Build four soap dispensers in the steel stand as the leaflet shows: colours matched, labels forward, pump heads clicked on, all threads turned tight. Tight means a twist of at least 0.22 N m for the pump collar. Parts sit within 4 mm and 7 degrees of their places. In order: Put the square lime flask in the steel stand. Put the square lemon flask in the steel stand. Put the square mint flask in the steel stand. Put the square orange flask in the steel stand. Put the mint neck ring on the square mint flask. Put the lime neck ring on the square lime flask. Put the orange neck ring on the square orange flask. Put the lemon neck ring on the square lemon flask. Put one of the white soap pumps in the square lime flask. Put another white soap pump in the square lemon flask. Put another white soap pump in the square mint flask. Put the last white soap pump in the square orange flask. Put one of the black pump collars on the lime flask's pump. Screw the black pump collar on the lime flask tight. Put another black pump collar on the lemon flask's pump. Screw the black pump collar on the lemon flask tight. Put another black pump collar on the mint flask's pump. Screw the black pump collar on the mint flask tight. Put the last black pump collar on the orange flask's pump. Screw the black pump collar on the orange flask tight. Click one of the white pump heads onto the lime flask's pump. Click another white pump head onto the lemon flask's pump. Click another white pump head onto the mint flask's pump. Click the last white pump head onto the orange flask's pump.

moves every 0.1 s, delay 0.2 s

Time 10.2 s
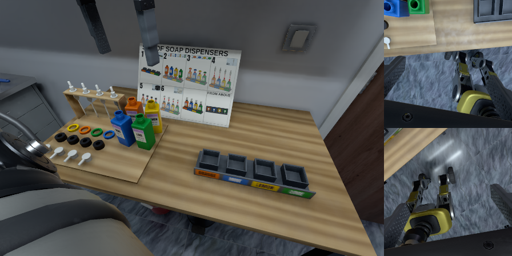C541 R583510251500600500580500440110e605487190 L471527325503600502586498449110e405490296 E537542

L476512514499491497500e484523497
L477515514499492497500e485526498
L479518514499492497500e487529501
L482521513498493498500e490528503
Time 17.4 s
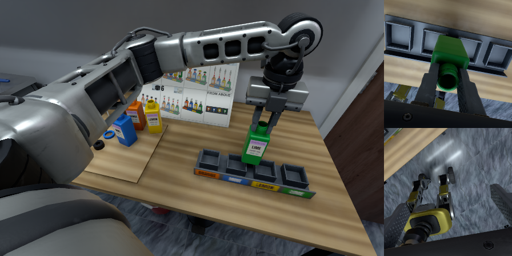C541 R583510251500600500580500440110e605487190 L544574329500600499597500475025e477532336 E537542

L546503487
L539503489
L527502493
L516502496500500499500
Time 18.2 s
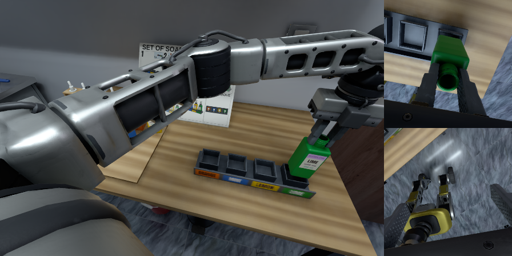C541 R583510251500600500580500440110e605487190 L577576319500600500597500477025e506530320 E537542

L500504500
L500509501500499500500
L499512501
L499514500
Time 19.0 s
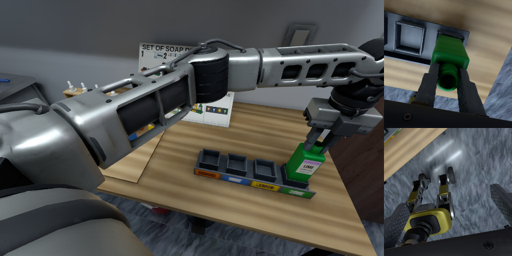C541 R583510251500600500580500440110e605487190 L577582320500600500597500477025e506533321 E537542

L500505500
hold
hold
L500500500500500500520
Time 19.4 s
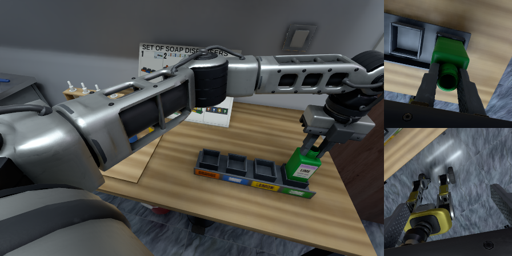C541 R583510251500600500580500440110e605487190 L577586320500600500597500477025e505536321 E537542

hold
hold
hold
L500499500
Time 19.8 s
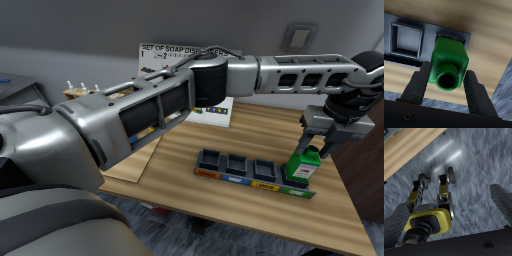C541 R583510251500600500580500440110e605487190 L577586320500600500597500477045e505536321 E537542

L500495500
L499488500
L497479501
L493473504
L481479510500499500500
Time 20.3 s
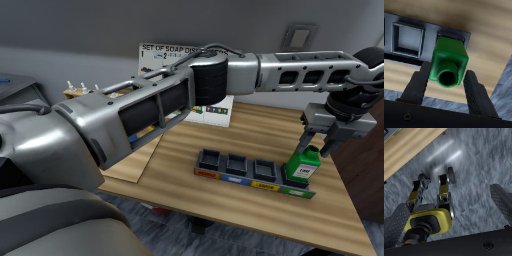C541 R583510251500600500580500440110e605487190 L577584320500600500597500477045e505534321 E537542

L470489515499497500500
L460496520499496500500
L455500522500496500500
L453501522500496501500
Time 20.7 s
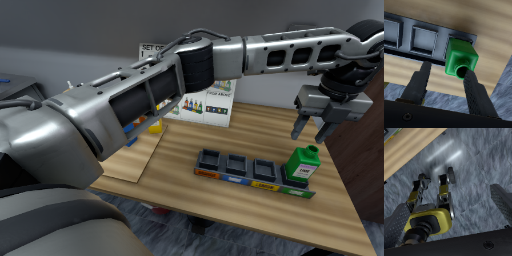C541 R583510251500600500580500440110e605487190 L571575323500600500598500479045e497531327 E537542

L453501523500496501500
L454501523500496500500
L454501523499495500500
L453500523499495501500
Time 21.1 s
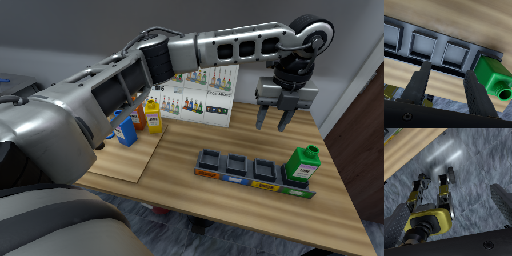C541 R583510251500600500580500440110e605487190 L549575334500600500599500486045e477532336 E537542

L453500523500496501500
L454501523500496501500
L454501523500496501500
L453500523500496500500
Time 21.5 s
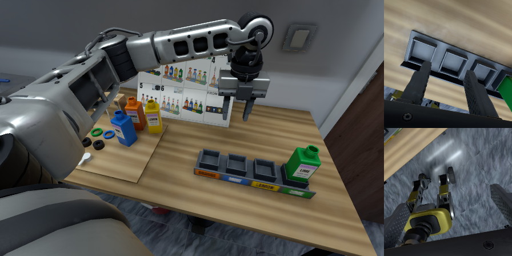C541 R583510251500600500580500440110e605487190 L528575344500600500600499492045e457533338 E537542

L453500523500496500500
L453501523500496500500
L454501523500496501500
L454501523500496501500
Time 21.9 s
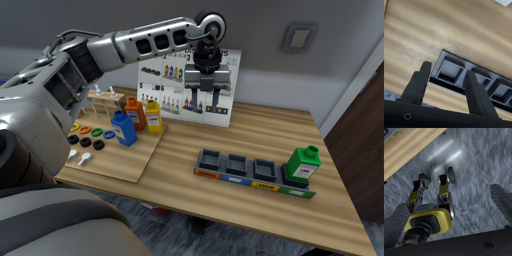C541 R583510251500600500580500440110e605487190 L507575354501600500600499499045e438534336 E537542

L454500523500496500500
L453500523500496500500
L454501522500496501500
L459501520500496501500
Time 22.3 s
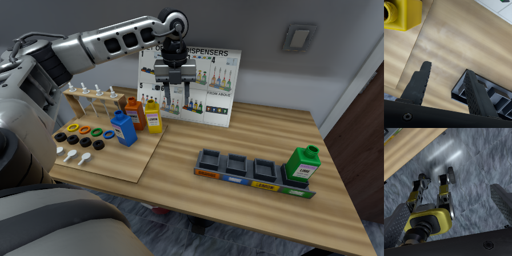C541 R583510251500600500580500440110e605487190 L486576364501600500600500505045e423534330 E537542

L465500518501496500500
L475500513
L485500507500499500500
L493500503
